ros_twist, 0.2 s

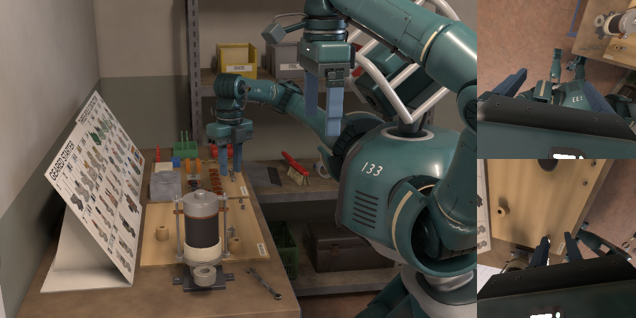R 350 -286 173, 1 1 -100, -86 -51 -1, 31. L 263 188 417, 0 -1 -100, 0 -100 1, 110. Base. Camera 502 987 625, -13 -94 -32, -99 14 -1

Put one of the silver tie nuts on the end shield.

right_twist: {linear: {x: -0.073, y: -0.187, z: -0.110}, angular: {x: 0.01, y: -0.01, z: -0.07}}
right_gripper: {position: 0.031}
left_twist: {linear: {x: 0.000, y: 0.000, z: 0.000}, angular: {x: 0.00, y: 0.00, z: 0.00}}
left_gripper: {position: 0.110}
cmd_vel: {linear: {x: 0.000, y: 0.000}, angular: {z: 0.00}}
